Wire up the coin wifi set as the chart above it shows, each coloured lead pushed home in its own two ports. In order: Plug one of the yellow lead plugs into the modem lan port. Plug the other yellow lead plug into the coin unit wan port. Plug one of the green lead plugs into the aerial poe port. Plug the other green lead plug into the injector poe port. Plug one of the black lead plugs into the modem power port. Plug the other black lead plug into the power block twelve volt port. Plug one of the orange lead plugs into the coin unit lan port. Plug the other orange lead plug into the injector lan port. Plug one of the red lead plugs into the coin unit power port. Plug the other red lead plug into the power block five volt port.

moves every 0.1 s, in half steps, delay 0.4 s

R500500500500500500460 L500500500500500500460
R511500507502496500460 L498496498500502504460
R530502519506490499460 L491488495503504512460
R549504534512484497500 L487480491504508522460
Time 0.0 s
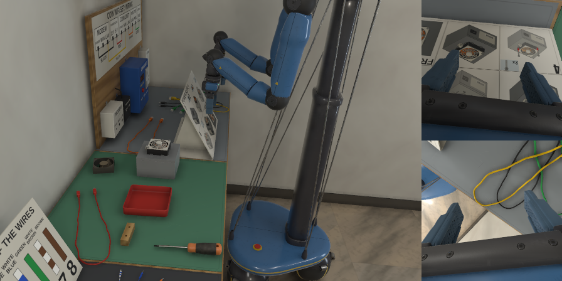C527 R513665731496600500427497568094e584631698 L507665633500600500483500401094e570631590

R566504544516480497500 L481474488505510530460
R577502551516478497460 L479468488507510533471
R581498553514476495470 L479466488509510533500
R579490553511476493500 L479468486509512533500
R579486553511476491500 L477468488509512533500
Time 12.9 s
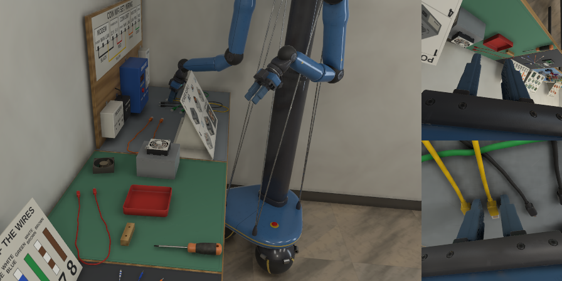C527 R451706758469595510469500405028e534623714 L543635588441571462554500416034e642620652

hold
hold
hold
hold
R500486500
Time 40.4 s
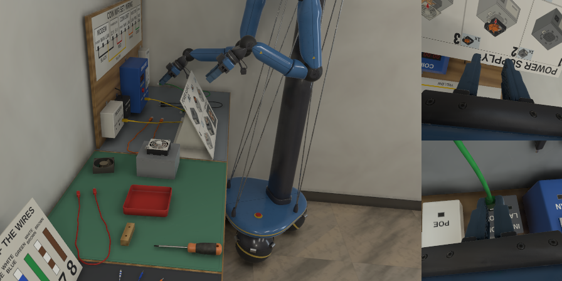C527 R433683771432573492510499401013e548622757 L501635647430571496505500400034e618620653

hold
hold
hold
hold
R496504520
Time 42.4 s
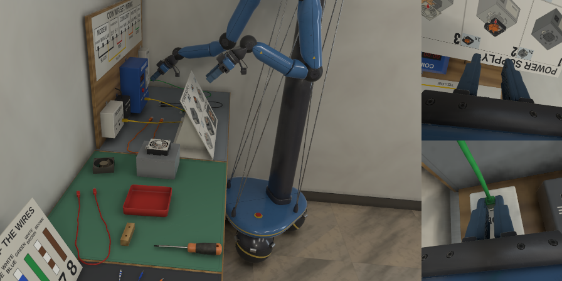C527 R418688796432573505493500400013e527616766 L502635647430571496505500400034e618620653

R506498499
R504500498
R498498500
R494498501
R492500501
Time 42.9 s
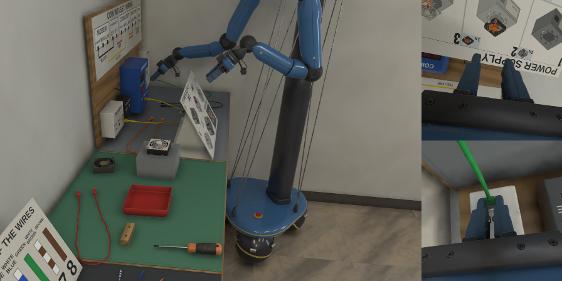C527 R418688796431573505493500400013e529617766 L501635647430571496505500400034e618620653

R490500501
R490500501
hold
hold
R498500500
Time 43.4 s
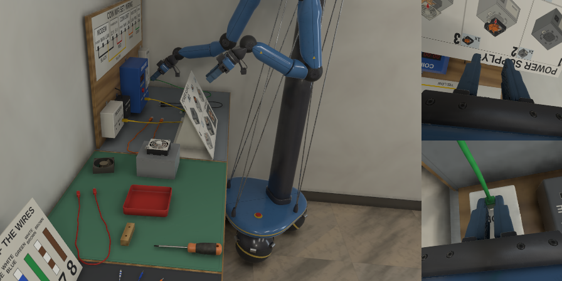C527 R418688796431573504493500400013e528617766 L502635647430571496505500400034e618620653

R504500500
hold
hold
R500500500
R496500500
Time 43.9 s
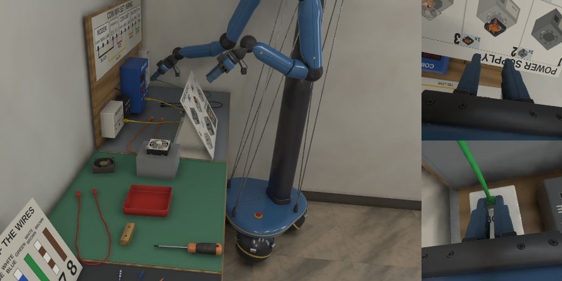C527 R418688796431573505493500400013e528617766 L501635647430571496505500400034e618620653

R492500501
R492498501
R494498501
hold
hold
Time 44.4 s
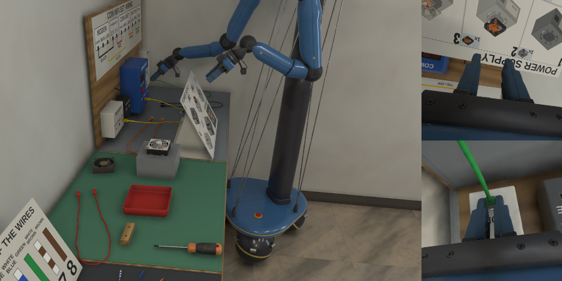C527 R418688795431572505493500400013e527617766 L501635647430571496505500400034e618620653

R488498501
R480500502500500502500
R474500502500500504500
R474500502501500506500
R474500502501500512500
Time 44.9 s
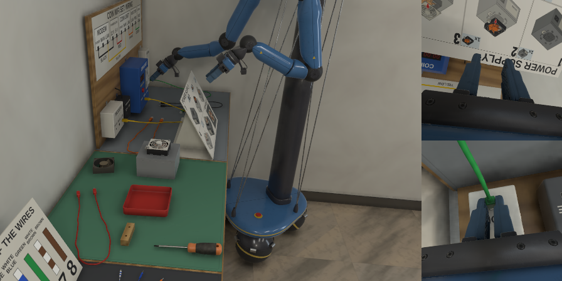C527 R417688796432573504493500400013e526616767 L501635647430571496505500400034e618620653

R478502502501500514500
R482500502502500504500
R482498502501502492500
R482496502499500490500
R482496502499500494500
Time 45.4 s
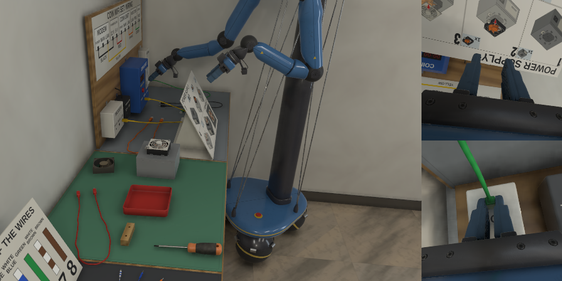C527 R415688796428569504494500400013e525615767 L502635647430571496505500400034e618619653

R482498502500500502500
R482500502501500510500
hold
hold
hold
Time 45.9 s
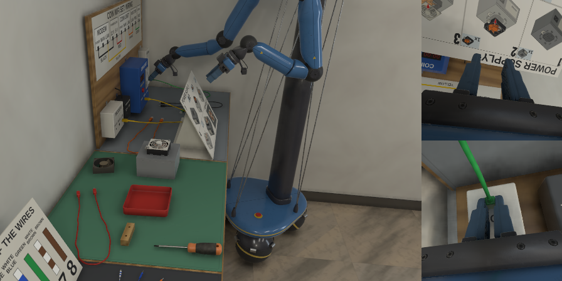C527 R415688796433575504493500400013e523614768 L502635647430571496505500400034e618620653

R494498501
R504498500500500502500
R506498499500500500500
hold
hold
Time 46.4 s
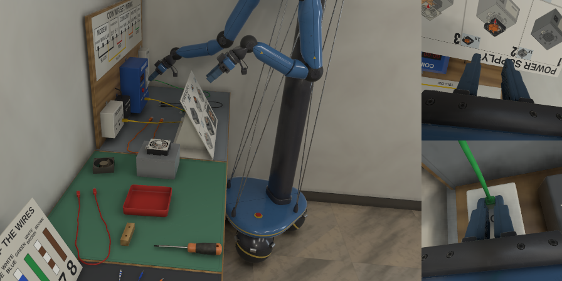C527 R415688796431573505493500400013e524615767 L502635647430571496505500400034e618620653

R504498500500500500521
hold
hold
hold
hold
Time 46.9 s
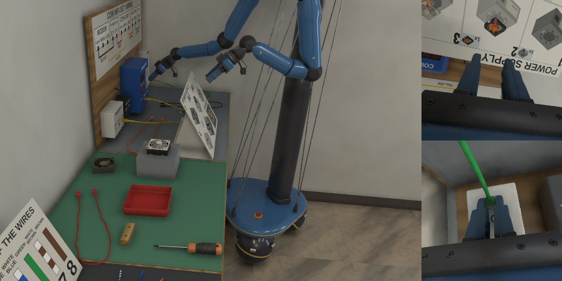C527 R415688796431573505493500400013e525615767 L501635647430571496505500400034e618620653

hold
R502496500
R514482497
R529466491500496500500
R542466472500486500500
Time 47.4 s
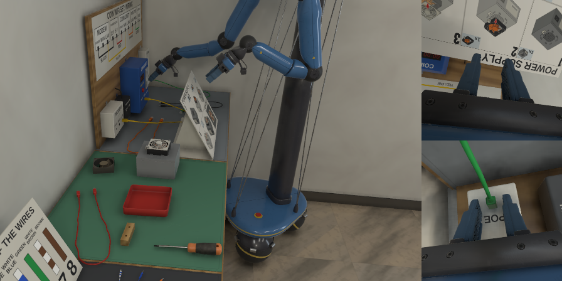C527 R416688796431573505493500400034e525616767 L501635647430571496505500400034e618620653

R550476453500478500500
R554490439500470500500
R554500431500464500500
R550506429500462500500
R550508429500462500500
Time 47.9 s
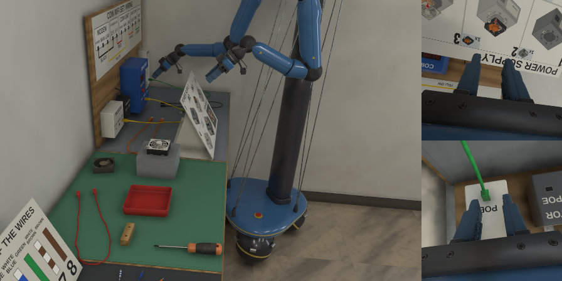C527 R424681790432573498503500400034e537620763 L501635647430571496505500400034e618620653

R552506429500464498500
R552506429500464498500
R552506429498462500500
R553506429498462500500
R554506431500464500500
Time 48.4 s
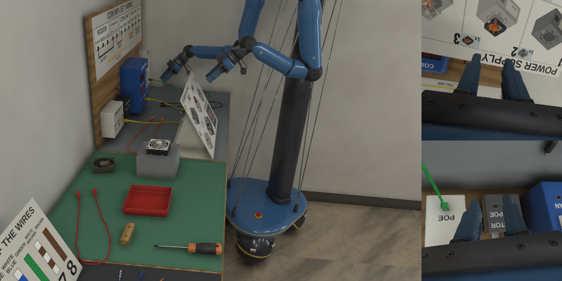C527 R439682770437574476536501407034e550623758 L501635647430571496505500400034e618620653

R554506431500464498500
R554506431500464498500
R552506431500464500500
R556508430500464500500
R554508433500464500500
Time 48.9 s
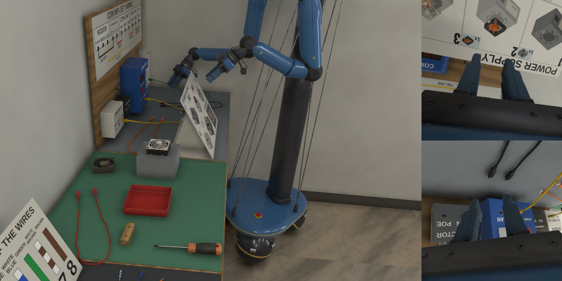C527 R453684751449574456566500425034e558623755 L501635647430571496505500400034e618620653

R554518435500464498500
R549526441500468498500
R532534461500478500500
R518536480500488500500
R507522493
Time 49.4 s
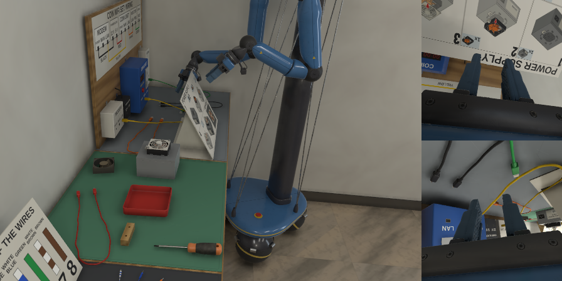C527 R468687732468574442588501452034e564623754 L501635647430571496505500400034e618620653

hold
R500500500
hold
R498502498500500500492
R495514488
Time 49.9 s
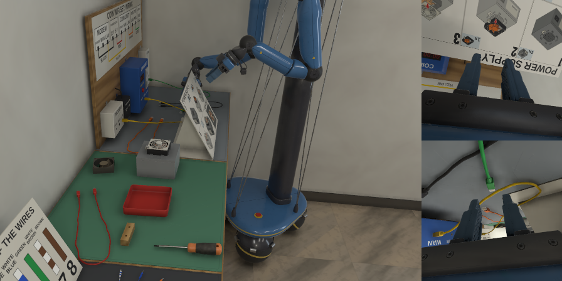C527 R473694726474575439592500462034e563623754 L501635647430571496505500400034e618620653

R492528479
R490538475
R490540477
R492534483
R497528490498500500500
R498514496
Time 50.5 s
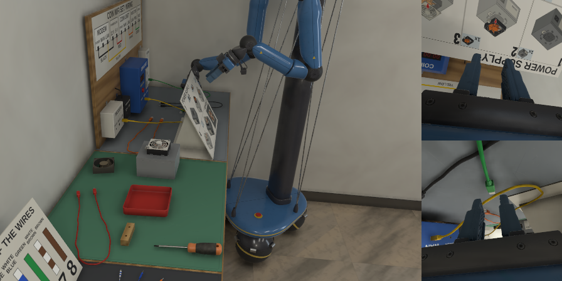C527 R472698722474575438592500462026e559623754 L501635647430571496505500400034e618620653

R500504500
hold
hold
R502502500502500500474
hold
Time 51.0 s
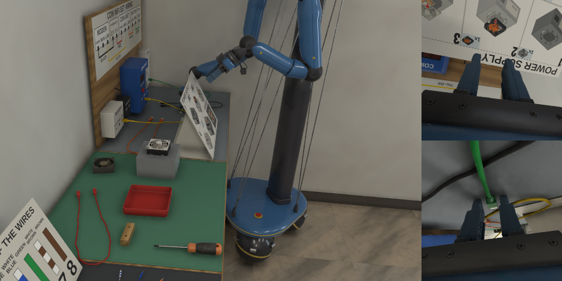C527 R470705719474574438592500462026e555623754 L501635647430571496505500400034e618619653

hold
hold
R498502500
hold
R498500502500502500500
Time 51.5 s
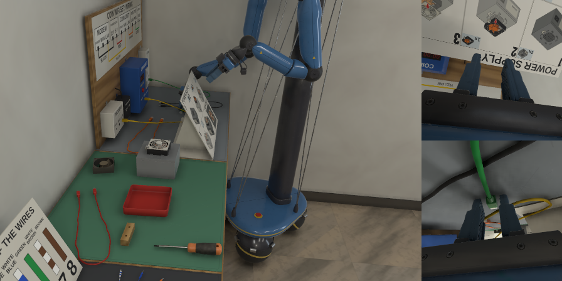C527 R470705719475574438592500462023e556623754 L501635647430571496505500400034e618620653

R500490518500504500500
R503480536500506500500
R492476541500514500500
R476478540498522500500
R462480540498530500500
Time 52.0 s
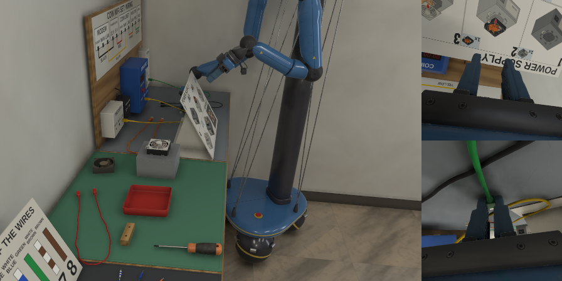C527 R470705720474574438592500461013e557623754 L501635647430571496505500400034e618620653

R453482539500534500500
R451484539500534502500
R451484539500536502500
R454482541500536500500
R454482541500536500500
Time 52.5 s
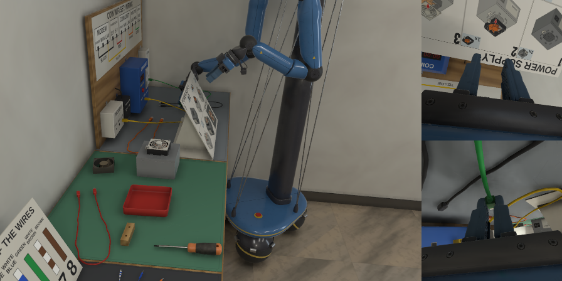C527 R465699731462574444583499444013e559623754 L501635647430571496505500400034e618620653

R454482541500536502500
R453482539500534502500
R454482541500534502500
R454482541500536502500
R454484541500536500500
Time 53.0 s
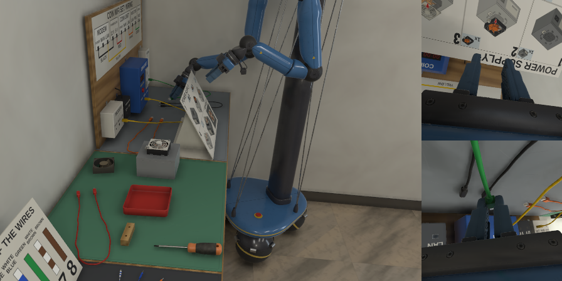C527 R451695742445573460559500419013e557623755 L501635647430571496505500400034e618620653

R456482540500536500500
R456482542500536502500
R456484542500536502500
R452488541500534500500
R449492537500530500500
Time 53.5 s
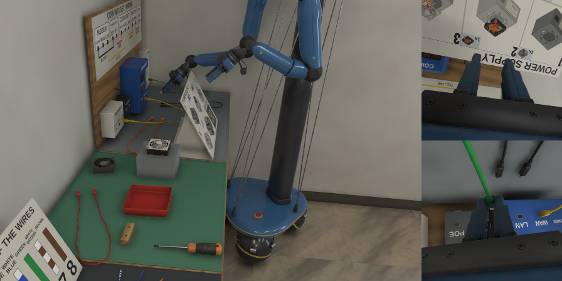C527 R438690754434573480529500404013e552623755 L501635647430571496505500400034e618620653

R452502527500522500500
R459508516500514500500
R477506508
R494500503500502500500
R502498500
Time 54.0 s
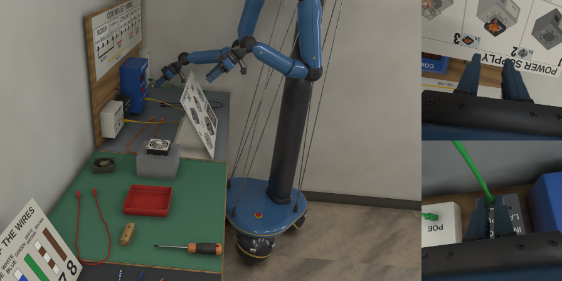C527 R425687765431572501498500400013e541621756 L501635647430571496505500400034e618620653

hold
hold
hold
R486500501500500498500
R474500502499500494500
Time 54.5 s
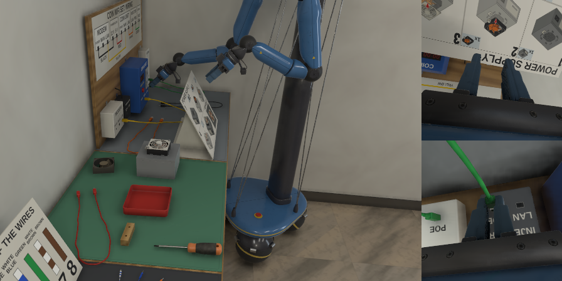C527 R421688766431572504494500400013e537620756 L501635647430571496505500400034e618620653

R476500502
R482500502
R486500501
R488498501
R490500501
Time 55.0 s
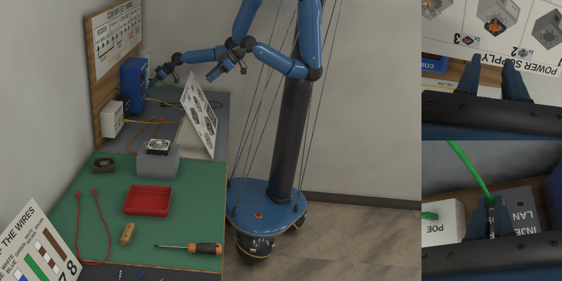C527 R417688766432573504494500400013e532619757 L501635647430571496505500400034e618620653

hold
hold
R486500501
R478500502500500502500
R476500502
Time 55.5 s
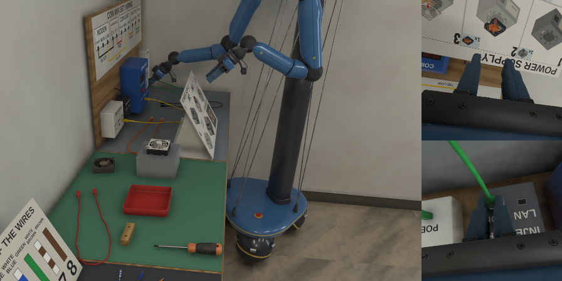C527 R415688767433574504494500400013e529618757 L502635647430571496505500400034e618620653

R472500501500500504500
R474502502501500508500
R480502502
R480500502500500502500
R480500502500500496500
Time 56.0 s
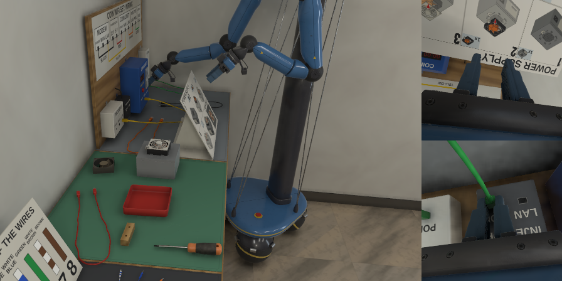C527 R413688767433574504494500400013e526617757 L502635647429571496505500400034e618619653

R486500501
R492500501500500502500
R498500500
R504500500
R504500500
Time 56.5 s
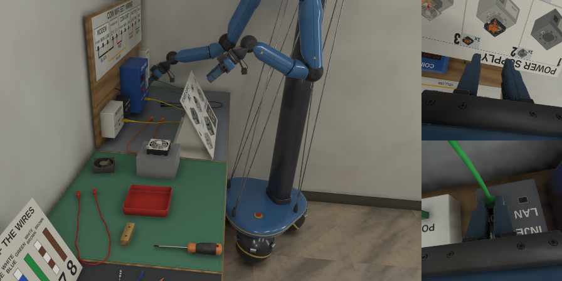C527 R413688767433574504494500400013e526617757 L502635647430571496505500400034e618620653

hold
hold
hold
R504500500500500498521
hold
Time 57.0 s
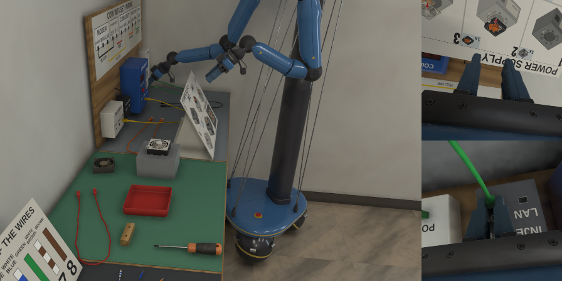C527 R413688767432573504494500400013e528617757 L501635647430571496505500400034e618620653

hold
hold
hold
hold
R502496500
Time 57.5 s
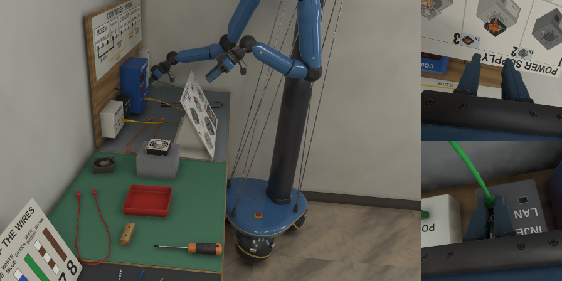C527 R413688767433574504494500400024e528617757 L501635647430571496505500400034e618620653

R514480499
R529464493
R544468478499496494500
R555482461501492486500
R563498440500488480500
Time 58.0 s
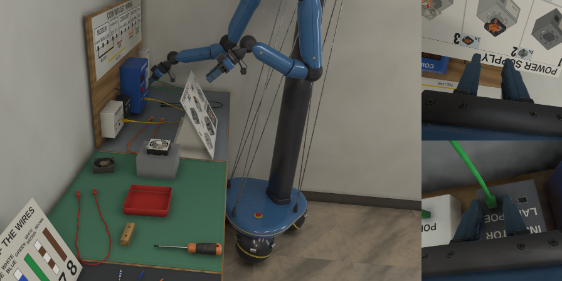C527 R415686767433574504494500400034e530618757 L501635647430571496505500400034e618620653

R567514425500486474500
R571522421501484470500
R571522421501484470500
R565528427502486474500
R555536441502488480500
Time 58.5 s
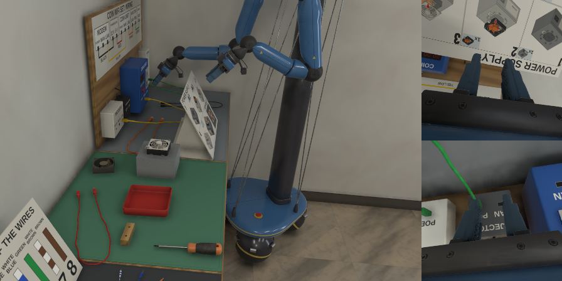C527 R430683754444583499502500400034e542621754 L501635647430571496505500400034e618620653

R535542463501492486500
R515540485
R504524496
hold
R500500500
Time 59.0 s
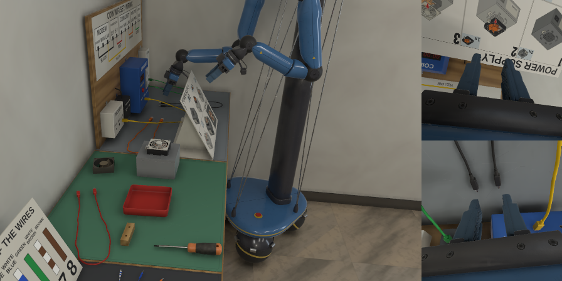C527 R446692737463593495513500401034e545622752 L501635647430571496505500400034e618620653

hold
R500502498500500500492
R496516496
R491530495500502498500
R487538493
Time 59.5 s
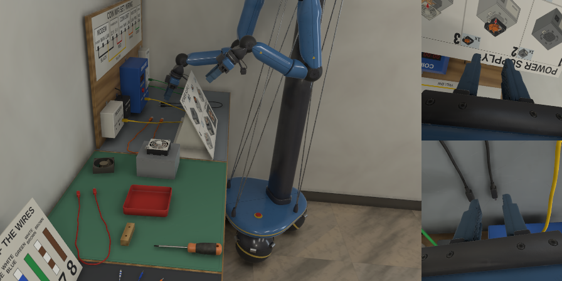C527 R446695736464593495514500401034e544622752 L501635647430571496505500400034e618620653

R487540495500502500500
R490534497
R494526499
R498512498
R502504500
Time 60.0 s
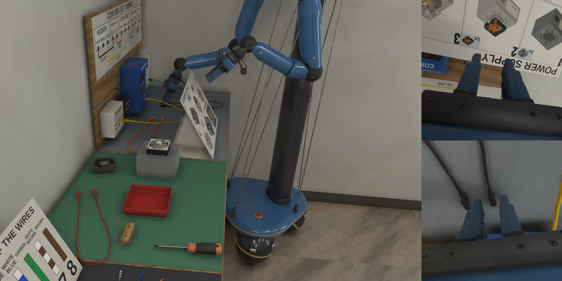C527 R444703735465594495512500401026e538621751 L501635647430571496505500400034e618620653

hold
hold
R500504500500500500474
hold
hold
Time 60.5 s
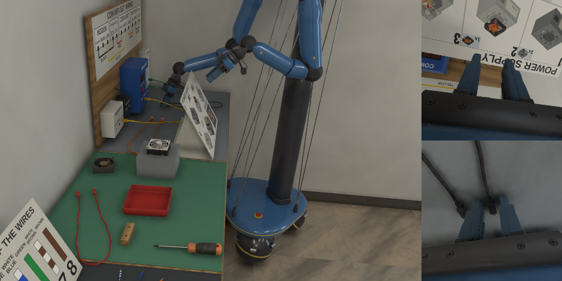C527 R443706735464593496512500401026e536620750 L501635647430571496505500400034e618620653

hold
hold
hold
R500500502
R500482502
R498458502500502498500
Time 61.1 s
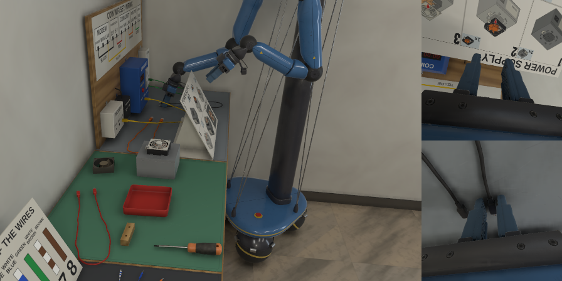C527 R443706734464593496512500401011e536620750 L501635647430571496505500400034e618620653

R497434506498506498500
R493418513496510496500
R490412521491516493500
R485412528489520493500
R481414530489520493500
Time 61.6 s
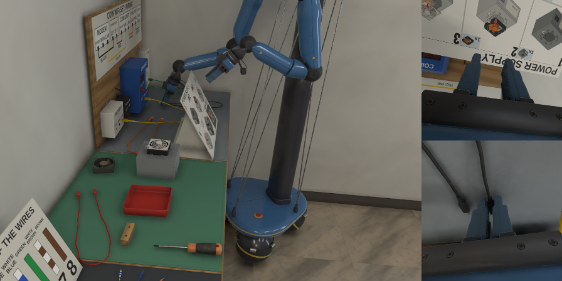C527 R442700735465594496511500401011e539621751 L501635647430571496505500400034e618620653

R481414530487522493500
R483416528487520493500
R486424525489518495500
R490442519491514495500
R491460513494510497500
